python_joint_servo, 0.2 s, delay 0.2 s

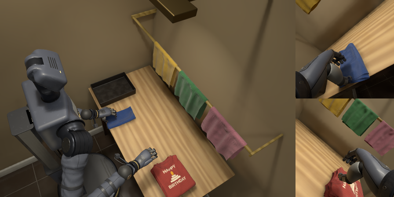R joints -39 37 7 126 24 -18 9, 397 -295 1002, 49 11 -87, 84 19 50, 44, tips 15 17 124, 21 76 125, 4 76 125, -13 76 122, -28 79 110. L joints -32 12 -22 108 -45 -30 54, 337 140 840, 30 -1 -95, -95 2 -30, 55, tips 15 -13 124, 21 -83 126, 4 -81 125, -12 -80 122, -28 -82 109. Torso joints 880. Base. Camera 99 -693 2248, 33 49 -81, 86 -50 4
right.servo_j([-0.687, 0.642, 0.129, 2.203, 0.422, -0.312, 0.164])
right.gripper.move(0.044)
right.move_thumb(0.015, 0.017, 0.124)
right.move_index(0.021, 0.076, 0.125)
right.move_middle(0.004, 0.076, 0.125)
right.move_ring(-0.013, 0.076, 0.122)
right.move_little(-0.028, 0.079, 0.110)
left.servo_j([-0.557, 0.209, -0.388, 1.893, -0.790, -0.519, 0.943])
left.gripper.move(0.055)
left.move_thumb(0.015, -0.013, 0.124)
left.move_index(0.021, -0.083, 0.126)
left.move_middle(0.004, -0.081, 0.125)
left.move_ring(-0.012, -0.080, 0.122)
left.move_little(-0.028, -0.082, 0.109)
torso.move(0.880)
base.move(0.000, 0.000, 0.000)

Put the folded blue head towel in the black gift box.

right.servo_j([-0.688, 0.642, 0.129, 2.203, 0.422, -0.311, 0.164])
right.move_index(0.021, 0.075, 0.125)
left.servo_j([-0.650, 0.134, -0.320, 1.842, -1.134, -0.351, 1.198])
left.gripper.move(0.041)
left.move_thumb(0.015, -0.019, 0.124)
left.move_index(0.021, -0.075, 0.126)
left.move_middle(0.004, -0.073, 0.125)
left.move_ring(-0.012, -0.073, 0.122)
left.move_little(-0.028, -0.075, 0.109)
